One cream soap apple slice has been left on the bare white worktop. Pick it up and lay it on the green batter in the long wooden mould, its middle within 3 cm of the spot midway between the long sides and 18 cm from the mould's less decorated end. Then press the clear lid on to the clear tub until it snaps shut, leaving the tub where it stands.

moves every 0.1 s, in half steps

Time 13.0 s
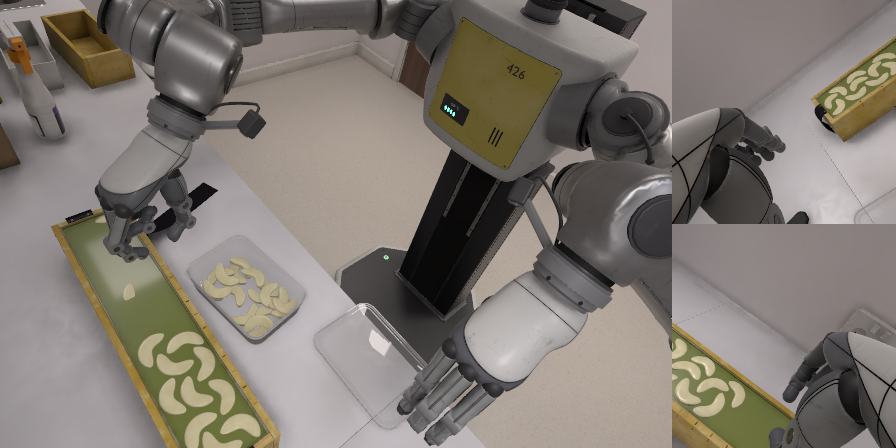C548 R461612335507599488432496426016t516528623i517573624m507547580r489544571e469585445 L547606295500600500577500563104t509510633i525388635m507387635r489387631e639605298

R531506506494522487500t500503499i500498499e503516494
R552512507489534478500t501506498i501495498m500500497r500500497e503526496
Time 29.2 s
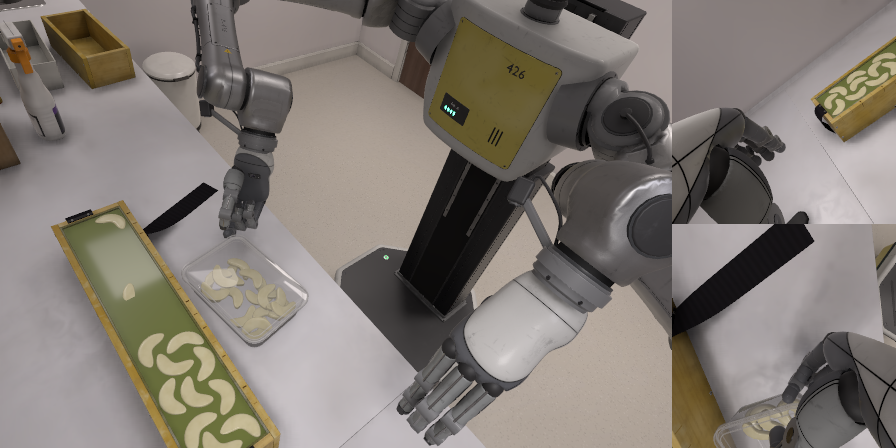C548 R475641368480534408508594533014t516530622i518572624m507547580r489543571e461579482 L547606296500600500577500563104t509510633i525388635m507387635r489387631e639605298

R502496502502500500500
R491488509508500499500
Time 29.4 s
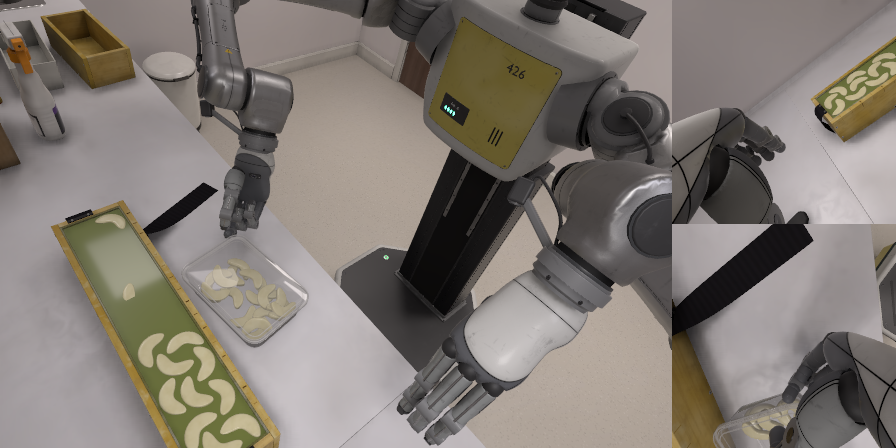C548 R475641368480535408508594534014t516530622i518572624m507547580r489543571e461579482 L547606296500600500577500563104t509510633i525388635m507387635r489387631e639605298

R484478512515500496500
R492464501525500493500
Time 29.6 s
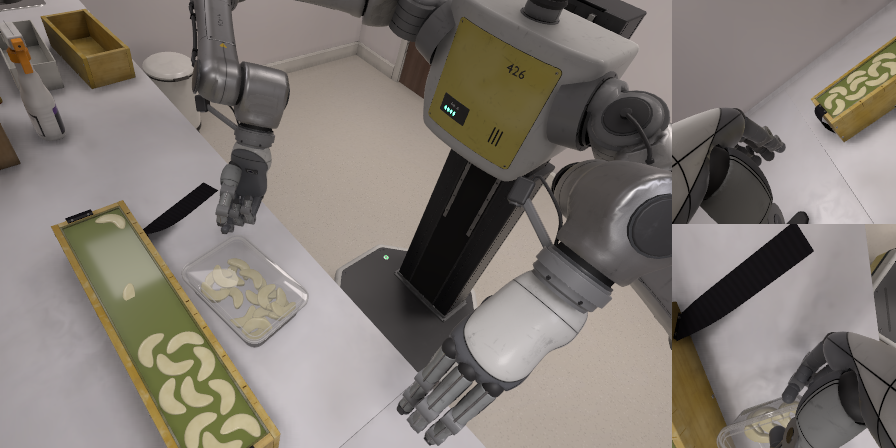C548 R473639369481539410509592539014t516530622i518572624m507547580r489543571e461577482 L547606296500600500577500563104t509510633i525388635m507387635r489387631e639605298

R505454478533500492500e508458428
R524460441537500493500
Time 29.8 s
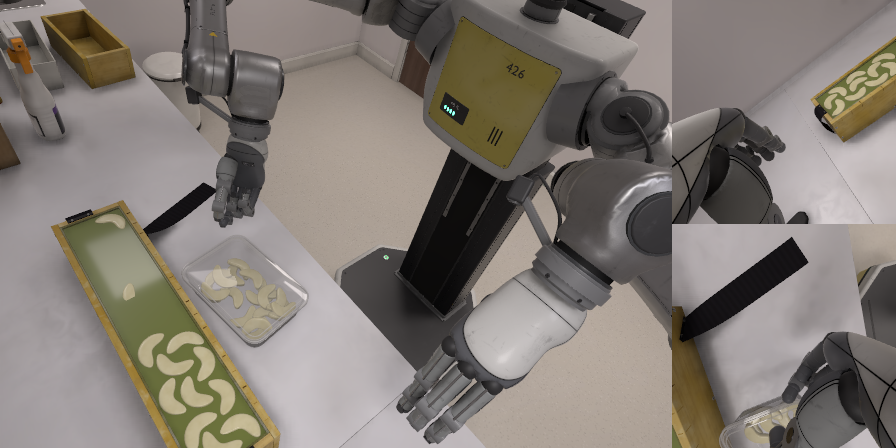C548 R473635367482550415511586549014t516530622i518572624m507547580r489543571e462573476 L547606296500600500577500563104t509510633i525388635m507387635r489387631e639605298

R538474412537500493500
R546490399537500493500
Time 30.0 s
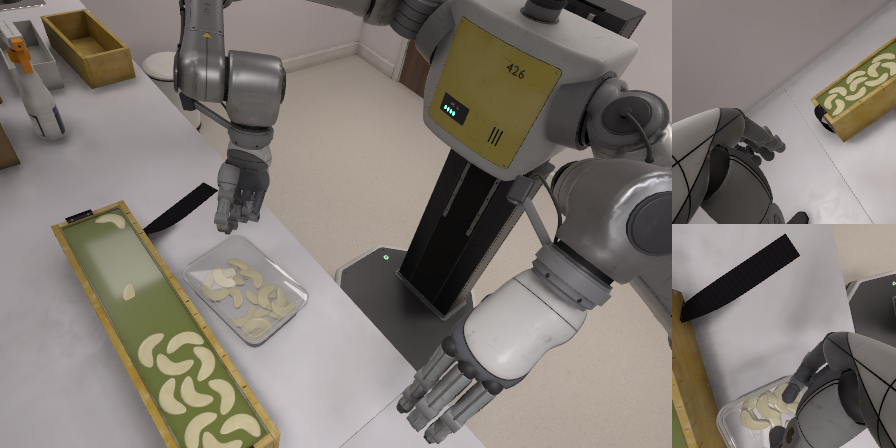C548 R477633359484562423514578561014t516530622i518572624m507547580r489543571e464570461 L547606296500600500577500563104t509510633i525388635m507387635r489387631e639605298

R545500405535502493500
R536510428533502494500
